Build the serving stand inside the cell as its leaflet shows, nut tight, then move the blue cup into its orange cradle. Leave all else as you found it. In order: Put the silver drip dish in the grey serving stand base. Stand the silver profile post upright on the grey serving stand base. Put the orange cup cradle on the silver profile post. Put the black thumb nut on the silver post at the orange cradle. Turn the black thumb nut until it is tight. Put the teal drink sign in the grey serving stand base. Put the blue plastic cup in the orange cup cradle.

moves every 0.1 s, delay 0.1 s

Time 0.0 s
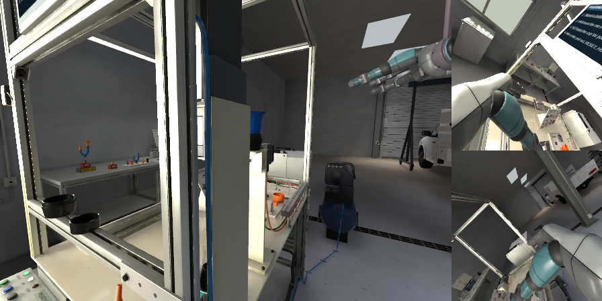C506 R597467388448526581582492556119t521486652i530630654m506630655e648562314 L410475316556532576583481447119t521513652i530370654m506370654e350543210 E464506

hold
R500498500 L500497500
R501492499e497494503 L501491499e501490497
R501484499e496487505 L501483498e501482495
R501476498e496480505 L501475498e502475494
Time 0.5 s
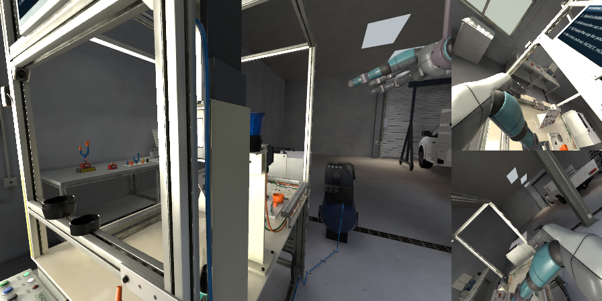C506 R596467388448526581582491556119t521486652i530630654m506630655e646562316 L410475316556532576583481447119t521513652i530370654m506370654e350542210 E464506

R500473499500500500500e498475504 L500472498e503473496
R500473499e499475502 L501473499e503475498
R499477500e499478501 L501477500e502478498
R500477500e499478501 L500477501e502477497
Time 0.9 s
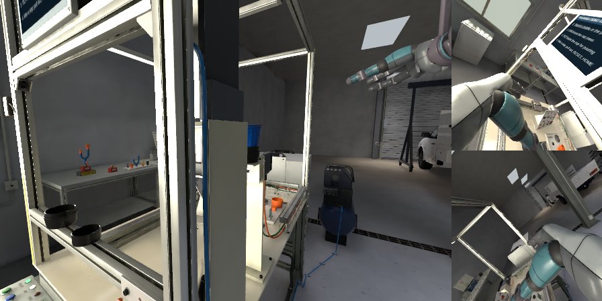C506 R595465390448526581582492556119t521486652i530630654m506630655e644561319 L409473317556532576583481447119t521513652i530370654m506370654e350540211 E464506

R500477500e499478501 L500477500501500501500e502476495
R499477500e499478501 L500478500e502477495
R499476500e499478501 L499477500500500500500e502476496
R499477501e499478501 L499478501e502476496
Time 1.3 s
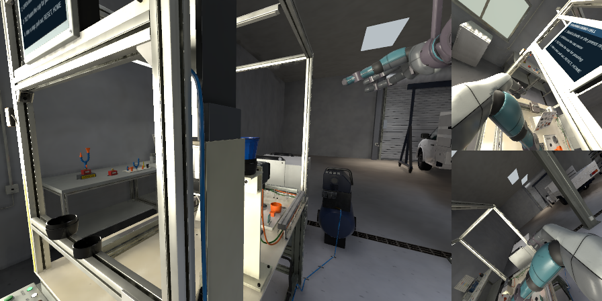C506 R594465392448526581582492556119t521486652i530630654m506630655e643561322 L407473319556532576583482447119t521513652i530370654m506370654e349541211 E464506

R499482502e498483502 L499482501e502479495
R498490502e496491503 L499491502e501487494
R498497502e495497504 L498499502
hold
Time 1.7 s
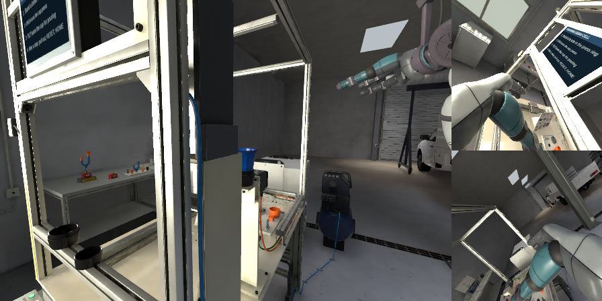C506 R592469394448526581583492556119t521486652i530630654m506630655e640565325 L406477322556532576582482447119t521514652i530370654m506370654e348543211 E464506

L499502501499500499500
hold
L501498499
R499500498501499500500 L500499497500499501500
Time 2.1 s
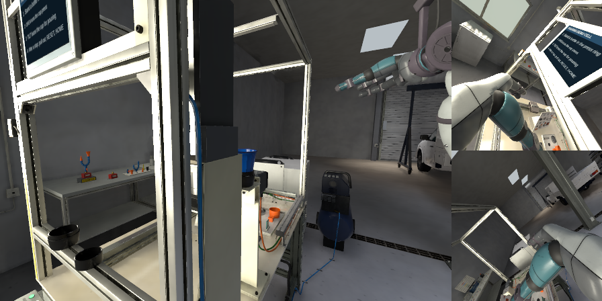C506 R592469394448526581583492556119t521486652i530630654m506630655e640565325 L406477322557532576582480447119t521514652i530370654m506370654e348543211 E464506

R494502493504498501500 L496499489500497503500
R488505486508496502500 L492498477500495505500
R479508477514493504500 L487496460500492507500
R473510469518490505500 L483494446499490510500
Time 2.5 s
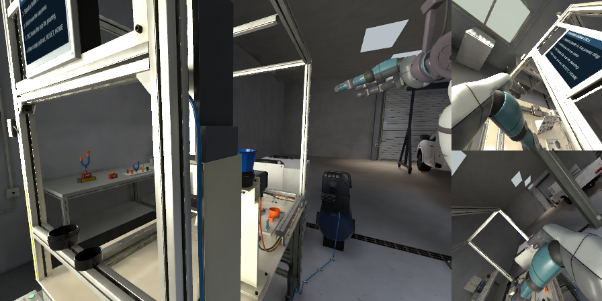C506 R587470389443515580580487559119t521486652i530630654m506630655e636575327 L402476313549535580587486453119t521514652i530370654m506370654e347541203 E464506

R470512466520489505500 L480493437499488512500
R471511468519489505500 L479494434499487513500
R478509477515491504500 L479495435498486513500
R486505486510494503500e484528501 L479495436498487513500
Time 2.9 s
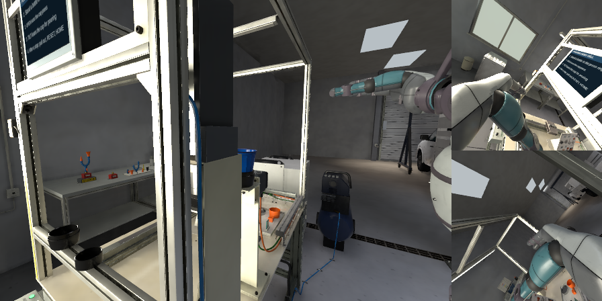C506 R575474376432491572572476565119t521486652i530630654m506630655e623597330 L393474287527543586595501470119t521514652i530370654m506370654e346537181 E464506

R494502494 L479494435498487513500
L479495435498487513500
L479494434498486513500
L479496435498487513500
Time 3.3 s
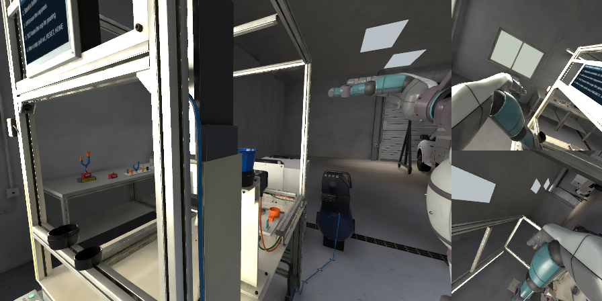C506 R574474374430488570571474566119t521486652i530630654m506630655e622600330 L383472260501547588597519488119t521514652i530370654m506370654e348536159 E464506

L479496436498487513500e516506440
L478496437498486513500e519509439
L479496436499486512500
L479496436499487512500
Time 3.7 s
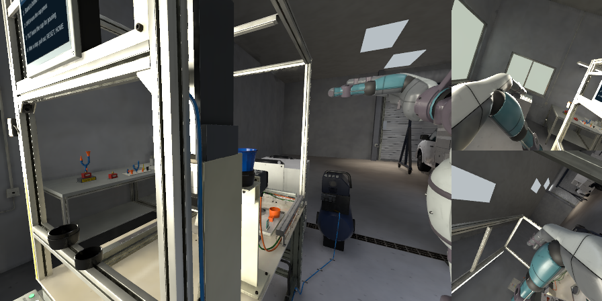C506 R574473374430488570571474566119t521486652i530630654m506630655e622599330 L373470233476546585593537506119t521514652i530370654m506370654e357540133 E464506

L479496436499487513500
L479496437499487513500
L480497437499486513500
R500500500 L480497437499486512500e560522433
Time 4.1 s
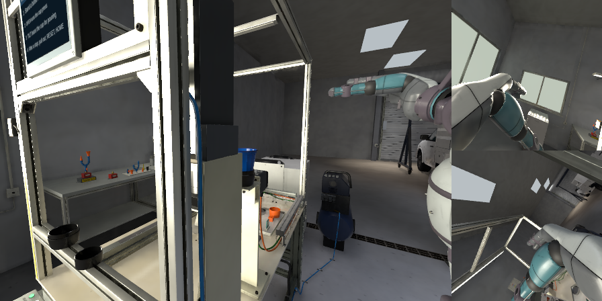C506 R574473374430488570571474566119t521486652i530630654m506630655e622599330 L363468206452541578581554522119t521514652i530370654m506370654e376548103 E464506

L479497438499487512500e560526443
L479497439499487513500e557530453
L479498441499487512500e552529463
L481498448500489511500e543527473
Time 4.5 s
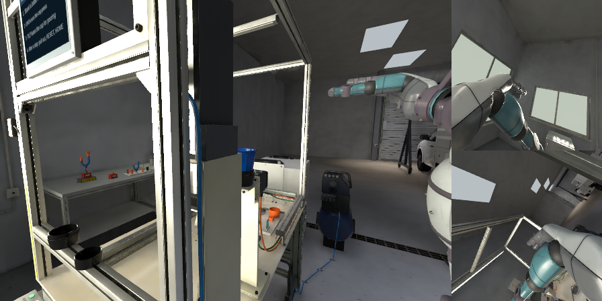C506 R574473374430488570571474566119t521486652i530630654m506630655e622600330 L354466179432532566565567535119t521514652i530370654m506370654e399560083 E464506

L486499462500492508500e531521484
L491499476500494505500e518512491
L495500490e508505496
R500502501500500500500 L498500498500499501500
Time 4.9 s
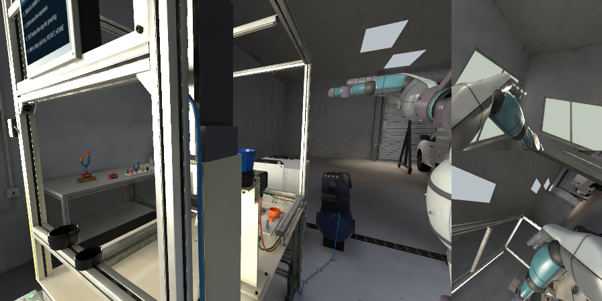C506 R574474375430488570571474566119t521486652i530630654m506630655e622600330 L349466167424526560556572540119t521514652i530370654m506370654e409566078 E464506

R500500500
hold
hold
B500498500
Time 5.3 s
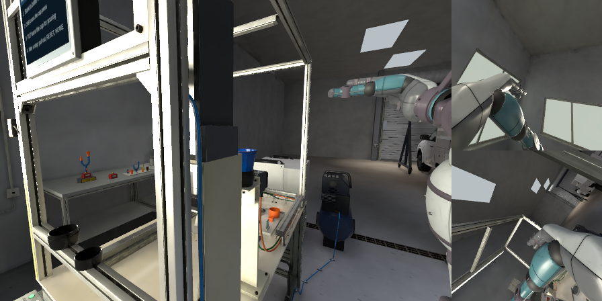C506 R574474374430488570571474566119t521486652i530630654m506630655e622600330 L349466167424526560556573540119t521514652i530370654m506370654e409566078 E464506

B500494500
L501500501 B500489501
B501485501
B501482501
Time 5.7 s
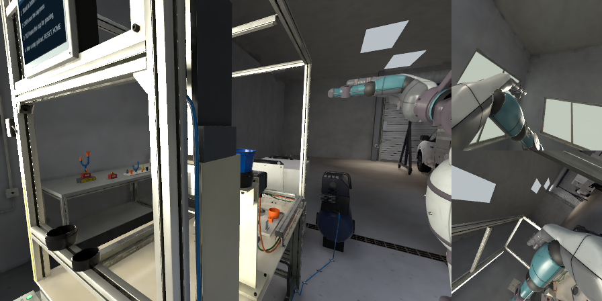C506 R573474374430488570571474566119t521486652i530630654m506630655e622600330 L349466167424526560556573540119t521514652i530370654m506370654e409567078 E464506

B501479501
B501475502
B501472502
B501469502
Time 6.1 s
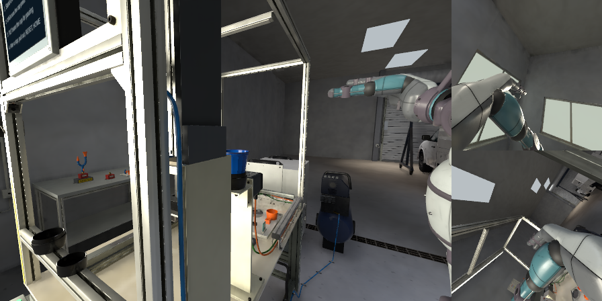C506 R573474374430488570571474566119t521486652i530630654m506630655e622600330 L349466167424526560556572540119t521514652i530370654m506370654e409567078 E464506

B502467502
B502465503
B502463503
B502461502
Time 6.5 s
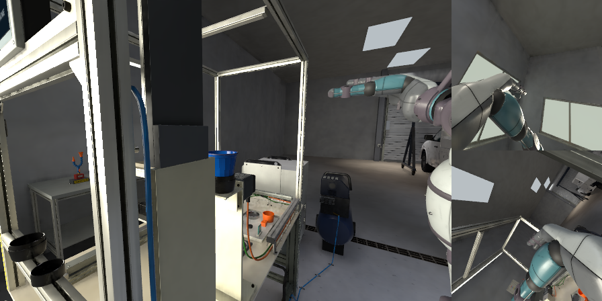C506 R574474374430488570571474566119t521486652i530630654m506630655e622600330 L349466167424526560556573540119t521514652i530370654m506370654e409566078 E464506

B502460502
B501460503
B501460503
B502460503
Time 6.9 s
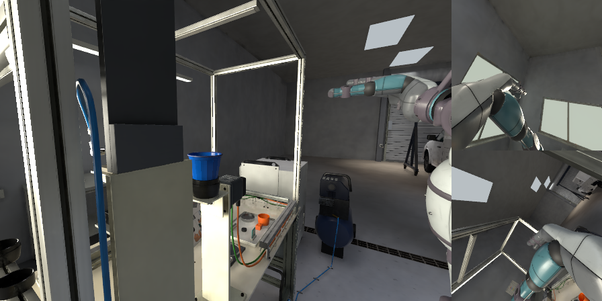C506 R574474374430488570571474566119t521486652i530630654m506630655e622600330 L349466167424526560556573540119t521514652i530370654m506370654e408566078 E464506

B502461502
B502462502
B502463502
B502464503
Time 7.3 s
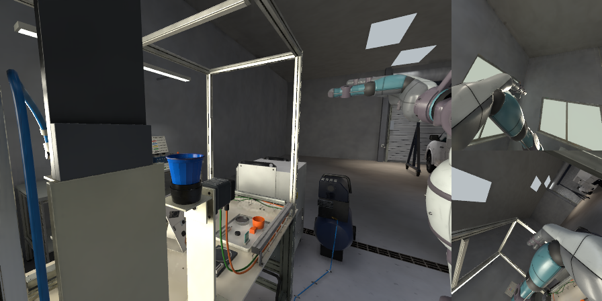C506 R574474374430488570571474566119t521486652i530630654m506630655e622600330 L349466167424526560556573540119t521514652i530370654m506370654e409566078 E464506

B501467503
B501469502
B501472501
B501475501
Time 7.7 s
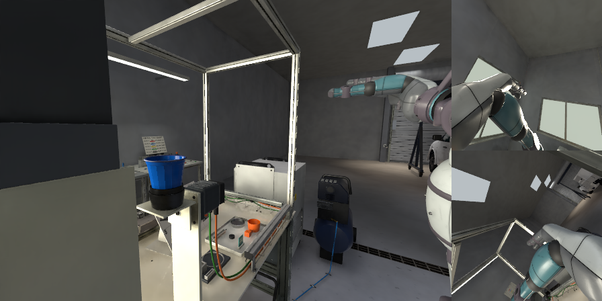C506 R574474374430488570571474566119t521486652i530630654m506630655e622600330 L349466167424526560556573540119t521514652i530370654m506370654e408566078 E464506

B501479502
B501482502
B501486501
B500490500
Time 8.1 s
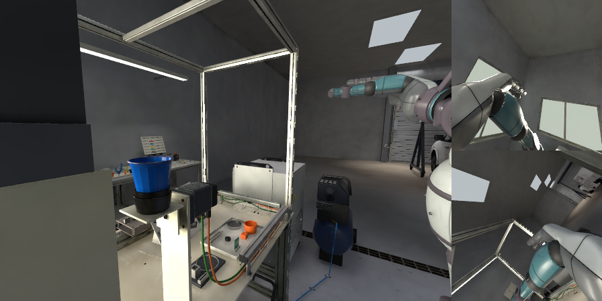C506 R574474374430488570571474566119t521486652i530630654m506630655e622600330 L349466167424526560556573540119t521514652i530370654m506370654e408566078 E464506

B500494500
hold
B500499501
B500497501
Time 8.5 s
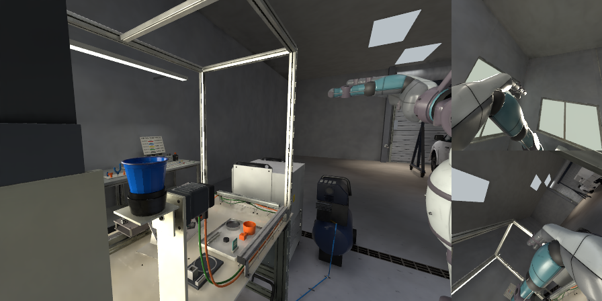C506 R574474374430488570571474566119t521486652i530630654m506630655e622600330 L349466167424526560556573540119t521514652i530370654m506370654e409566078 E464506

B501495501
B501493501
B501492502
B501490503
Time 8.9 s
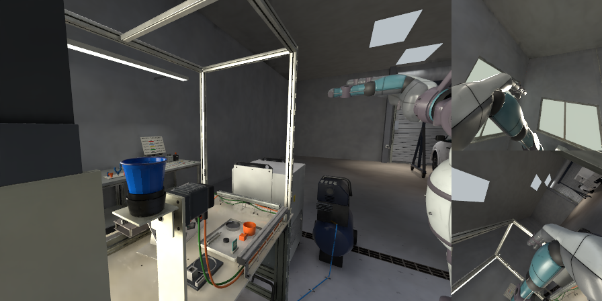C506 R574474374430488570571474566119t521486652i530630654m506630655e622600330 L349466167424526560556573540119t521514652i530370654m506370654e409566078 E464506

B502488503
B502486503
B502484504
B503483505
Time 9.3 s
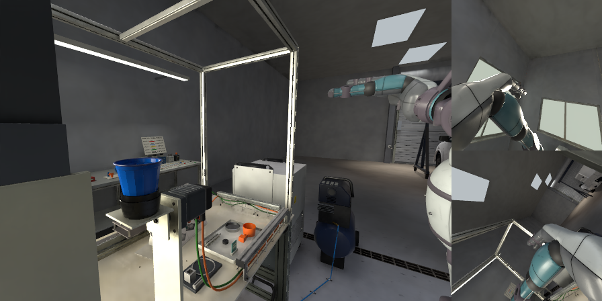C506 R574474374430488570571474566119t521486652i530630654m506630655e622600330 L349466167424526560556573540119t521514652i530370654m506370654e409566078 E464506

B503481505
B503480505
B503478506
B503476506
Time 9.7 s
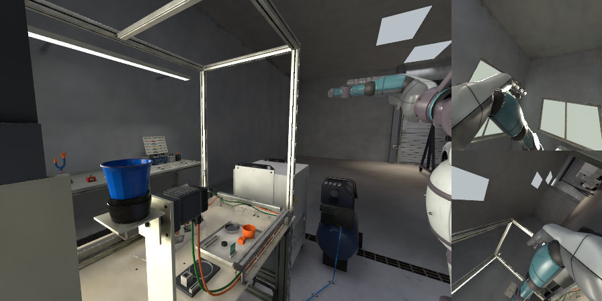C506 R574474374430488570571474566119t521486652i530630654m506630655e622600330 L349466167424526560556573540119t521514652i530370654m506370654e409566078 E464506

B503475506
B504473507
B504472508
B505470508
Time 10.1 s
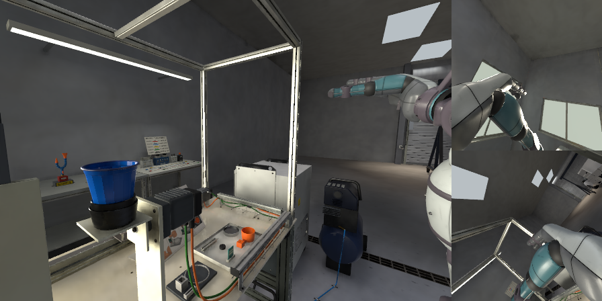C506 R574474374430488570571474566119t521486652i530630654m506630655e622600330 L349466167424526560556573540119t521514652i530370654m506370654e409567078 E464506

B505469508
B505468508
B504467508
B505466509
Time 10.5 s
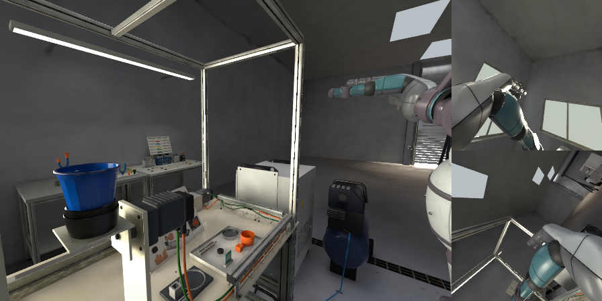C506 R574474374430488570571474566119t521486652i530630654m506630655e622600330 L349466167424526560556573540119t521514652i530370654m506370654e409566078 E464506

B505464509
B505463509
B505463509
B506462510
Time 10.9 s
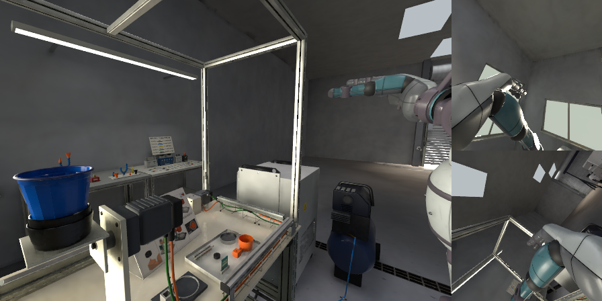C506 R574474374430488570571474566119t521486652i530630654m506630655e622600330 L349466167424526560556573540119t521514652i530370654m506370654e409566078 E464506

B506461511
B506460511
B506459510
B506459510
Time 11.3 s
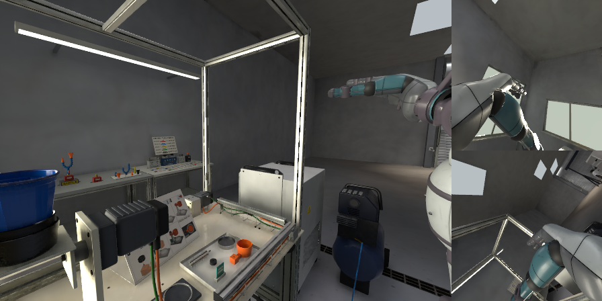C506 R574474374430488570571474566119t521486652i530630654m506630655e622600330 L349466167424526560556573540119t521514652i530370654m506370654e409567078 E464506

B506459511
B506458511
B506457511
B506457511
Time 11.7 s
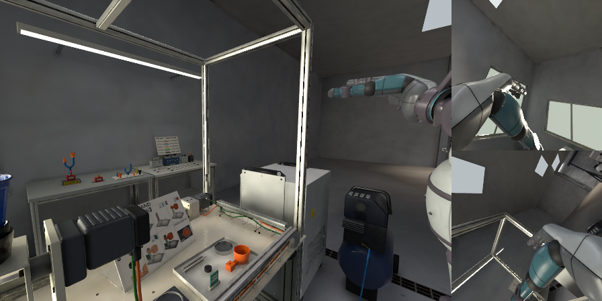C506 R574474374430488570571474566119t521486652i530630654m506630655e622600330 L349466167424526560556573540119t521514652i530370654m506370654e409567078 E464506

B506457511
B507457511
B507458511
B506458511
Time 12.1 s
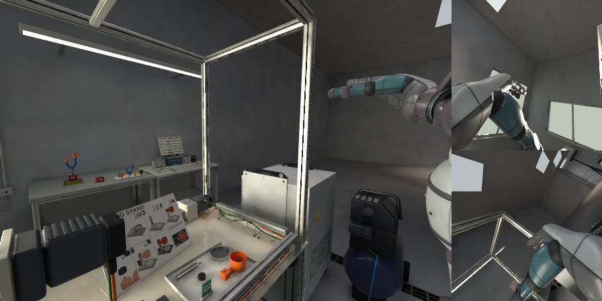C506 R574474374430488570571474566119t521486652i530630654m506630655e622600330 L349466167424526560556573540119t521514652i530370654m506370654e408567078 E464506

B506457511
B506457511
B506458511
B506459511
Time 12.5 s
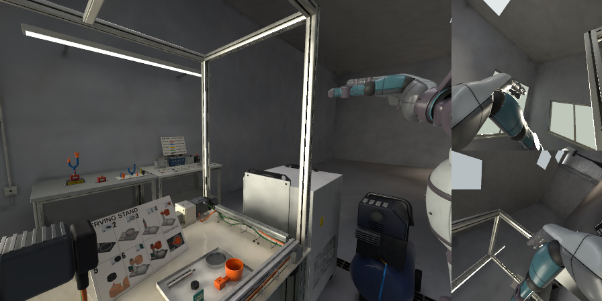C506 R574474374430488570571474566119t521486652i530630654m506630655e622600330 L349466167424526560556573540119t521514652i530370654m506370654e408567078 E464506

B506459511
B506459510
B506460510
B506461510
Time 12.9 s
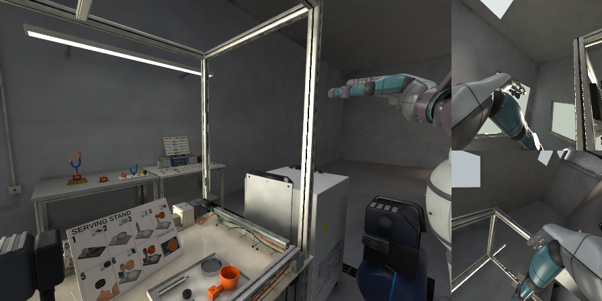C506 R574474374430488570571474566119t521486652i530630654m506630655e622600330 L349466167424526560556573540119t521514652i530370654m506370654e409567078 E464506

B506461510
B505462510
B505463510
B505464509
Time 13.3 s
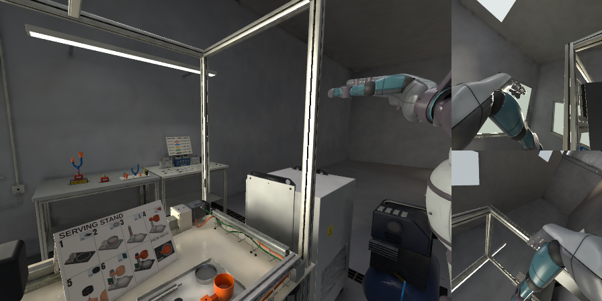C506 R574474374430488570571474566119t521486652i530630654m506630655e622600330 L349466167424526560556573540119t521514652i530370654m506370654e409566078 E464506

B505465509
B505466509
B505468508
B505469508
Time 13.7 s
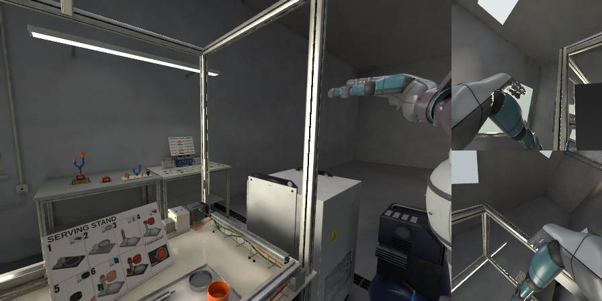C506 R574474374430488570571474566119t521486652i530630654m506630655e622600330 L349466167424526560556573540119t521514652i530370654m506370654e408566078 E464506

B504470508
B504471508
B504473507
R500500500 B504475506
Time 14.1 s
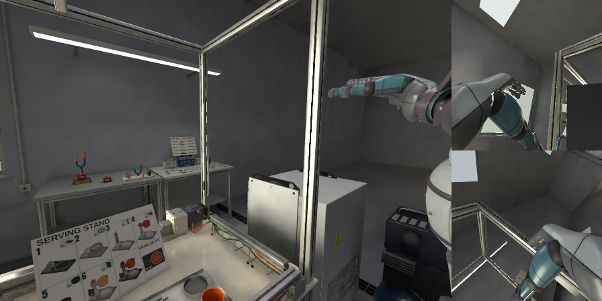C506 R574474374430488570571474566119t521486652i530630654m506630655e622600330 L349466167424526560556573540119t521514652i530370654m506370654e408566078 E464506

B503476506
B503477506
B503479505
B503481505
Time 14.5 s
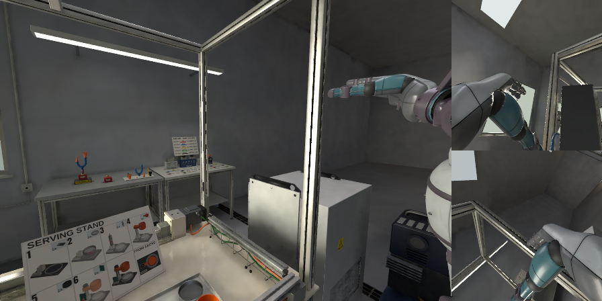C506 R574474375430488570571474566119t521486652i530630654m506630655e622600330 L349466167424526560556573540119t521514652i530370654m506370654e409566078 E464506

B503482504
B502484504
B502486504
B502488504
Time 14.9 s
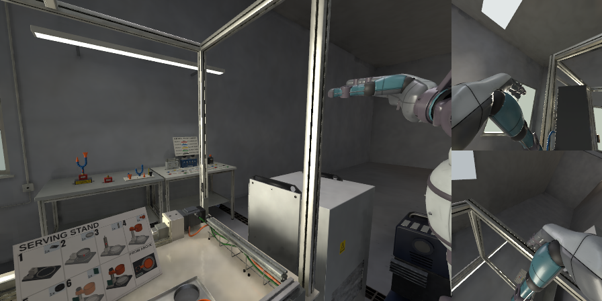C506 R574474375430488570571474566119t521486652i530630654m506630655e622600330 L349466167424526560556573540119t521514652i530370654m506370654e409566078 E464506

B501489503
B501491502
B501493502
B501495501
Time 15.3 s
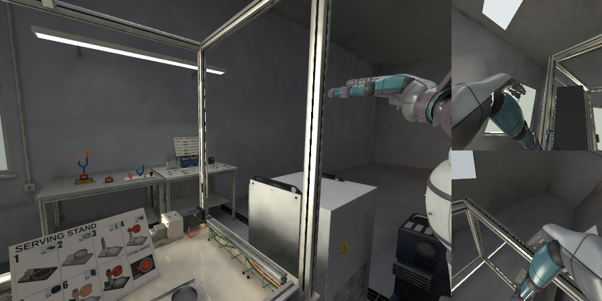C506 R574474375430488570571474566119t521486652i530630654m506630655e622600330 L349466167424526560556573540119t521514652i530370654m506370654e408566078 E464506

B500497501
hold
hold
hold
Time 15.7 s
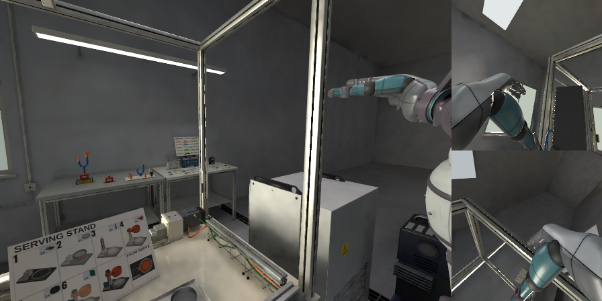C506 R574474375430488570571474566119t521486652i530630654m506630655e622600330 L349466167424526560556573540119t521514652i530370654m506370654e409566078 E464506

hold
hold
E501501
E516507
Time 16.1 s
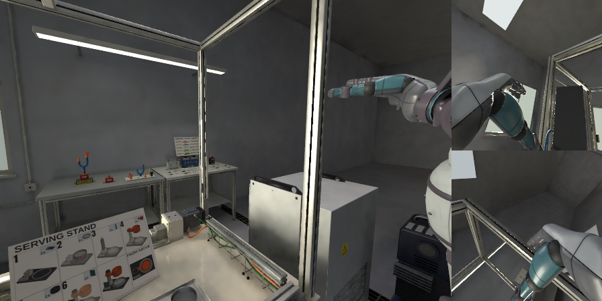C506 R574474374430488570571474566119t521486652i530630654m506630655e622600330 L349466168424526560556573540119t521514652i530370654m506370654e409566078 E464507

E544520
E579535
E610549
E627557
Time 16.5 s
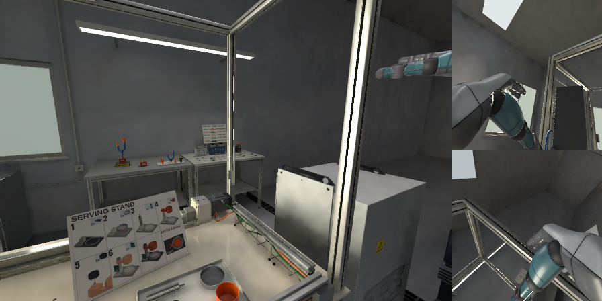C513 R608471350450488586585474546119t521486652i530630654m506630655e644598295 L339464207442526577564573525119t521514652i530370654m506370654e373564105 E479513

E627557
E609549
E576534
hold
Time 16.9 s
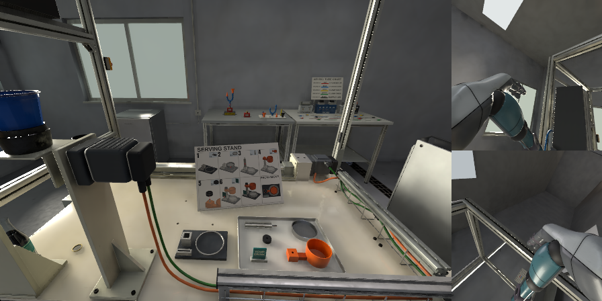C525 R653466285495488599597474501119t521486652i530630654m506630655e658593220 L347459283484526595568573492119t521514652i530370654m506370654e331559177 E506525

hold
hold
hold
hold
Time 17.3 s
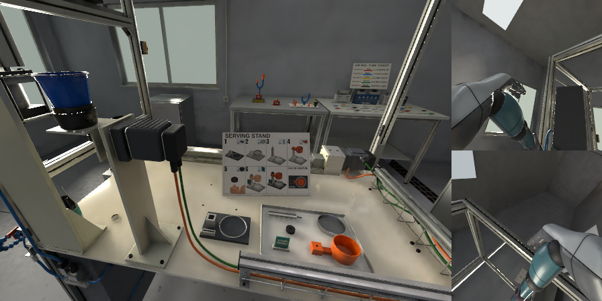C527 R656466276501488599597474495119t521486652i530630654m506630655e658592210 L351458292490526596568573488119t521514652i530370654m506370654e328558187 E510527

hold
hold
Ri499500500m500498500
Ri497500500m500476498
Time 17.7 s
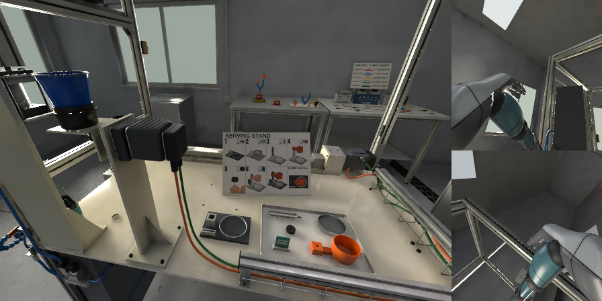C527 R656466276502488599597474495119t521486652i530630654m506630654e658592210 L351458292490526596568573488119t521514652i530370654m506370654e328558187 E510527

Ri494500500m500446482
Ri493500499m502434454
Rm503454449
Rm502481465
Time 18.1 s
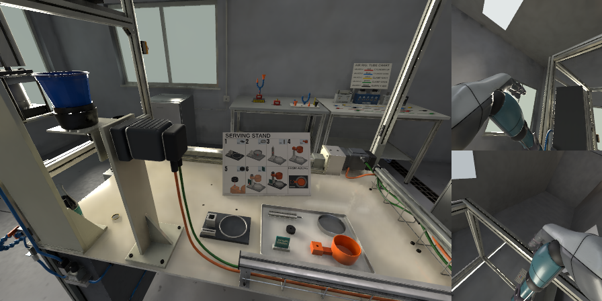C527 R656466276502488599597474495086t521486652i522626654m508559612e657592210 L351458292490526596568573488119t521514652i530370654m506370654e328558187 E510527

hold
Rm500498492
Ri500499500m500500494
R496496500502498501500t500503501i500497501
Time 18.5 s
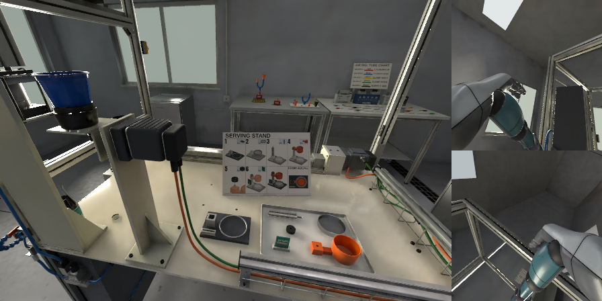C527 R656466276502488599597474495082t521486652i522624654m508554594e657592210 L351458292490526596568573488119t521514652i530370654m506370654e328558187 E510527

R489489501504495502500t500504501
R478482505507491503500t500504501
R468476510510486505500t500504501
R461480521509483507500t500504501i500498500m500500499
